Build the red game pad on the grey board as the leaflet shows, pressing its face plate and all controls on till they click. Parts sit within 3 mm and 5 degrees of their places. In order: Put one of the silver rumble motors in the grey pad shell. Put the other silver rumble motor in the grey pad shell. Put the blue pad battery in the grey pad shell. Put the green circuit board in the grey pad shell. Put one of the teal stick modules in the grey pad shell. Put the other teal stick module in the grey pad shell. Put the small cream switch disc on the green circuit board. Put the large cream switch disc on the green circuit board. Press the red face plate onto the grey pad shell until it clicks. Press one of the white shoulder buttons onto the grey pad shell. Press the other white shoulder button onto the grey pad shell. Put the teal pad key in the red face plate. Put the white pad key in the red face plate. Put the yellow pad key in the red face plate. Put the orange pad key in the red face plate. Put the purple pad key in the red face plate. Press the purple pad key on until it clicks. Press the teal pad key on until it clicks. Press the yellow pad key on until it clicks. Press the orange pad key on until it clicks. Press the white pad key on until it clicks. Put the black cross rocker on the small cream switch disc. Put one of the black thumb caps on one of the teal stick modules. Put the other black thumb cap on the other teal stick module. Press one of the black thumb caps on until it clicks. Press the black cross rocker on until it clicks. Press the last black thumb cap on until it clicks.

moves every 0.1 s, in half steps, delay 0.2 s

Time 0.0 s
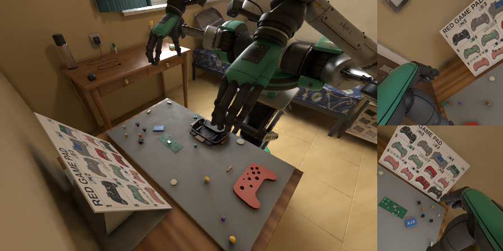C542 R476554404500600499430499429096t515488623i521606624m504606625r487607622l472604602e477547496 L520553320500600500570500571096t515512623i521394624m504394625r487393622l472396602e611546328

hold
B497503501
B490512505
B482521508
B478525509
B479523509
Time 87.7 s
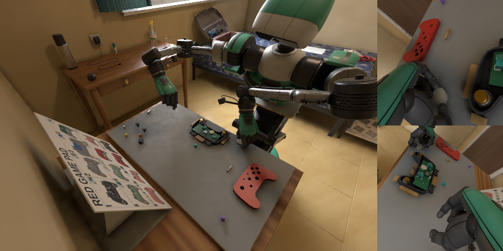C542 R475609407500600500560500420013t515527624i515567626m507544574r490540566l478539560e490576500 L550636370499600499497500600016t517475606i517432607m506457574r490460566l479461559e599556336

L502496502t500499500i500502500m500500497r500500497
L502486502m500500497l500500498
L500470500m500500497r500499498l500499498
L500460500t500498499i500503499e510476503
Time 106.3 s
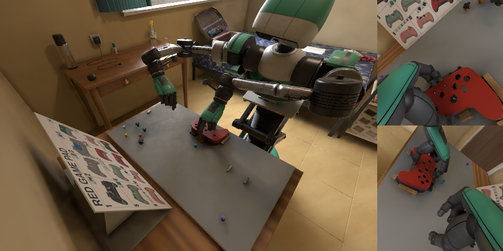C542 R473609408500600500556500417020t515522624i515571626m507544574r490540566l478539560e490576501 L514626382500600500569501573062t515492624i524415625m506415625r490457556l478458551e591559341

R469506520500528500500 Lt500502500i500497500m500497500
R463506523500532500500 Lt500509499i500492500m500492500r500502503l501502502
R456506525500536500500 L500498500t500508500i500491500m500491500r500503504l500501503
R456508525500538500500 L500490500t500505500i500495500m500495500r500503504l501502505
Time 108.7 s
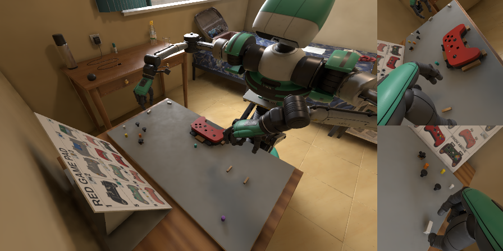C542 R442622426500600500448500414022t515521624i515573626m507544574r490540566l478539560e500574517 L540609344500600499583500444078t515500624i524407625m506406625r490460566l479461560e642568322

hold
R500508502500496500500
R500518502500492502500
R500524502500492502500
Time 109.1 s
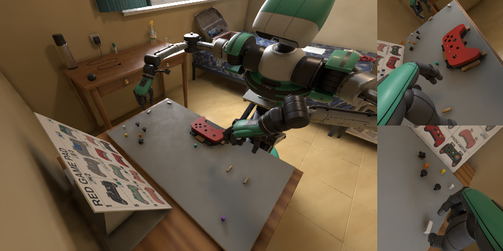C542 R442622426500600500449500414022t515521624i515573626m507544574r490540566l478539560e500574517 L540609344500600499583500445078t515500624i524407625m506406625r490460566l479461560e642568322

R502526500500494500500
R502524500
R500518500
R500512500
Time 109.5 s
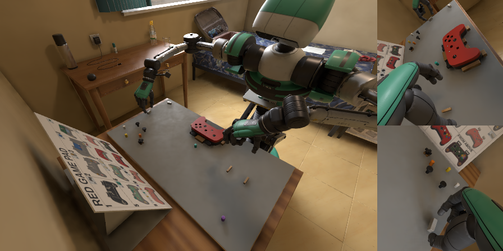C542 R442628426500600500453500411022t515521624i515573626m507544574r490540566l478539560e500574517 L540609345500600499583500445078t515500624i524407625m506406625r490460566l479461560e642568322

R500508500
hold
R500502502
hold
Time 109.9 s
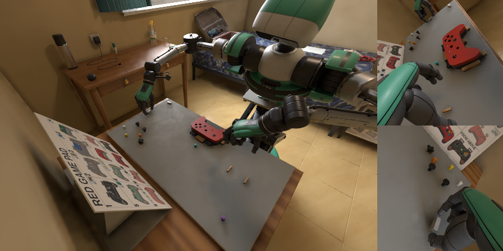C542 R442630426500600500453500411022t515521624i515573626m507544574r490540566l478539560e500575516 L540609345500600499583500445078t515500624i524407625m506406625r490460566l479461560e642568322

hold
Rt500504500i500496500
Rt500506500i500494500
Ri500494500
Rt500505500i500494500
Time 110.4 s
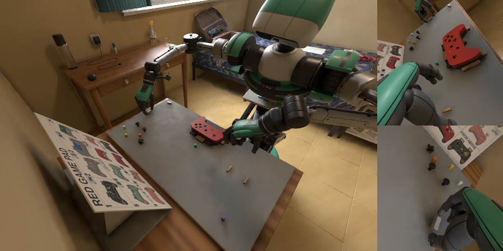C542 R441630426500600500453500411022t515521624i515572626m507544574r490540566l478539560e500575516 L540609345500600499583500445078t515500624i524407625m506406625r490460566l479461560e642568322

Rt500504500i500494500
Rt500504500i500493500
Rt500503499i500495498
Rt501507498i502492497m500499498r500500498l501500498
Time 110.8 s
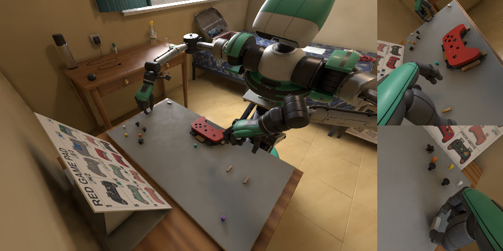C542 R441630426500600500453500412013t515527624i515566626m507544574r490540566l478539560e500575516 L540609345500600499583500445078t515500624i524407625m506406625r490460566l479461560e642568322

Rt501512497i502488496m500500497r500500497
Ri501490497l501500497
R502498500t501513497i501489497m500500497r500500497
R502490500m500500497r500500497l501500498
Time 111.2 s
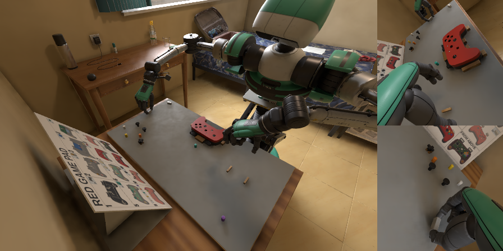C542 R441630426500600500453500412011t515527624i516564625m507544573r490540564l479539558e500575516 L540609345500600499583500445078t515500624i524407625m506406625r490460566l479461560e642568322

R500480500t501512497m500500497l501500498
R500470500m500500497r500500497l500500498
R500462498500498500500
R507456495500490500500m500500497r500501497l500500498
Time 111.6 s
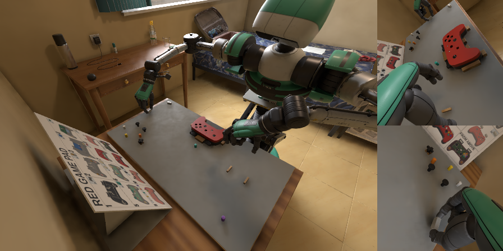C542 R442628426500600500453500412011t515528624i515564625m507544569r490540561l479540556e500574517 L540609345500600499583500445078t515500624i524407625m506406625r490460566l479461560e642568322

R516454488500478500500
R540464469502464500500m500500497l500501498
R565474448500452500500
R581484438500448500500m500501498r499501499
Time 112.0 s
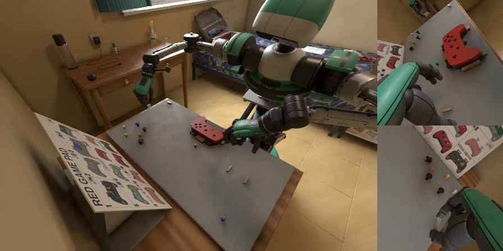C542 R443620425500600500461500408011t515528624i515564625m507544566r490541558l479540553e500574516 L540609345500600499583500445078t515500624i524407625m506406625r490460566l479461560e642568322

R587490435500450498500
R589496433500454498500r500501499l500501499
R587496433500454498500e475506460
R587498435500454498500e472502450
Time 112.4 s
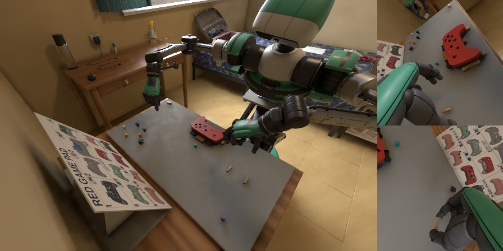C542 R457616414499600500492500400011t515528624i515564625m507545564r490541557l478541552e496575511 L540609344500600499583500445078t515500624i524407625m506406625r490460566l479461560e642568322

R587500435500454500500r500501499
R587506435500454500500
R585508434498454498500
R576510443498456498500
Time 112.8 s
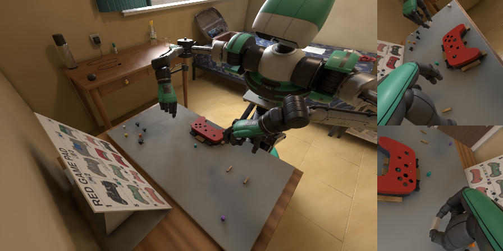C542 R479615398499600501531501405011t515528624i515564625m507545563r490542556l478541551e490577500 L540609345500600499583500445078t515500624i524407625m506406625r490460566l479461560e642569322

R564512454500458500500
R545514466500464500500
R529516478498470500500
R513516490498482500500
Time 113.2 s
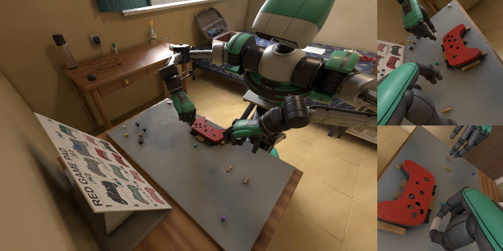C542 R496618386499600501561501421011t515528624i515564625m507545563r490543556l478541551e485580485 L540609344500600499583500445078t515500624i524407625m506406625r490460566l479461560e642568322

R504514499
R502508502500498500500
hold
R500500500
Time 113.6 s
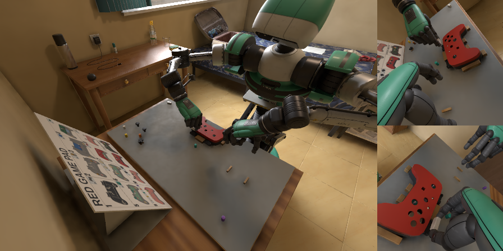C542 R499621383499600500572500431011t515528624i515564625m507545563r490543556l478541551e485582480 L540609344500600499583500445078t515500624i524407625m506406625r490460566l479461560e642568322

hold
hold
R500502498500502500500
R500506498
R500510500500502500500
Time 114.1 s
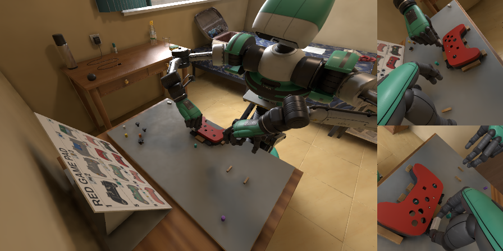C542 R500622383499600500573500431011t515528624i515564625m507545563r490543556l478541551e485582480 L540609344500600499583500445078t515500624i524407625m506406625r490460566l479461560e642568322

R500512500
R500512500
R500510500
R500506500
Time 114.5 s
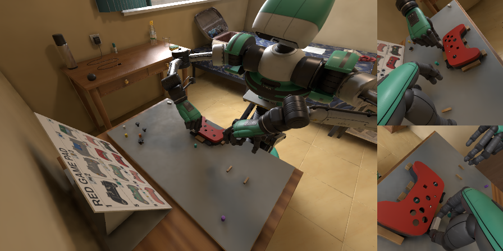C542 R499624382499600500572500430011t515528624i515564625m507545563r490543556l478541551e485583480 L540609344500600499583500445078t515500624i524407625m506406625r490460566l479461560e642568322

Re500492500
hold
hold
R502502500
